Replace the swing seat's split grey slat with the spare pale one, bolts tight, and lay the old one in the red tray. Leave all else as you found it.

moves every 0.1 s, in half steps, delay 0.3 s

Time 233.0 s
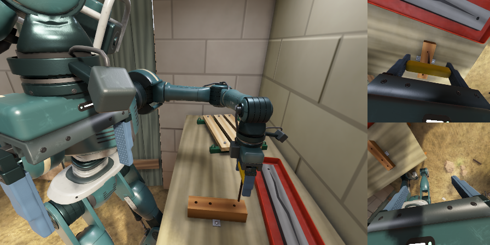C524 R471542296500600500458500409110e415520256 L543589351500600500490500401089e537547424

L500514500
L500512500
L500510500
L500508500
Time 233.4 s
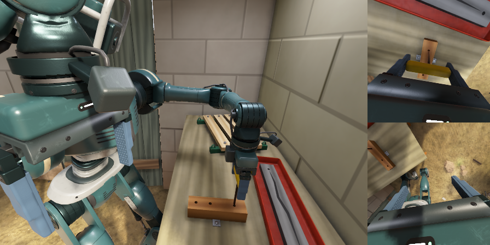C524 R471542296500600500458500409110e415520256 L540593351500600500490500401089e537549424

hold
hold
L500500500
hold
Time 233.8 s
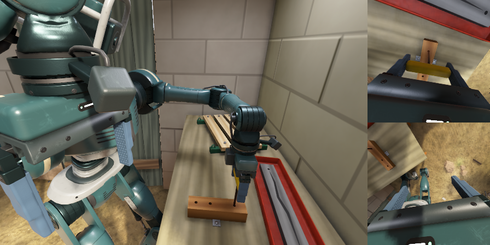C524 R471542296500600500458500409110e415520256 L540595351500600500490500401089e537550425

L500502500
L500508500
L500518500
L500526500
L500528500
L500526500
L500522500
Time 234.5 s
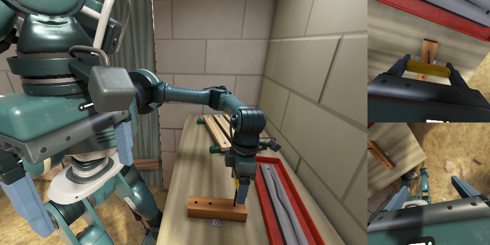C524 R471542296500600500458500409110e415520256 L540598351500600500490500401089e537551425

L500514500
L500506500
L500502500
hold
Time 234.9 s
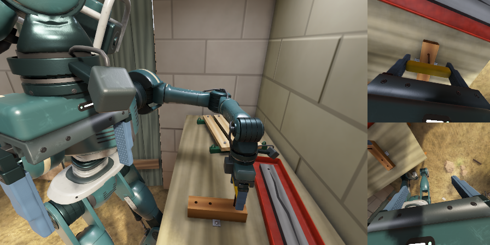C524 R471542296500600500458500409110e415520256 L540603351500600500490500401089e536554425

hold
hold
L498500500500500500521
hold
L500500500
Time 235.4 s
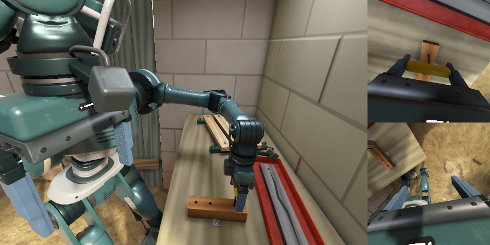C524 R471542296500600500458500409110e415520256 L540604351500600500490500401089e536554425

hold
hold
hold
hold
